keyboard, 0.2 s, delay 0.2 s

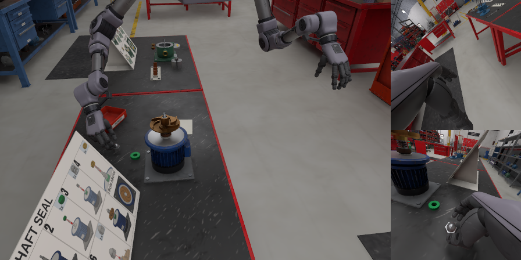R -336 681 920, 43 90 3, 5 1 -100, 38, tips 15 20 124, 23 73 125, 5 73 125, -12 41 60, -27 38 54. L 510 470 1032, 0 100 0, -31 0 95, 96, tips 15 12 123, 26 -105 124, 5 -106 125, -16 -106 122, -40 -102 103. Base. Camera 1520, 0 56 83, 100 1 0

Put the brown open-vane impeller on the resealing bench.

R> d1 r6 j7 z6 ring 0 0 1 little 0 0 1
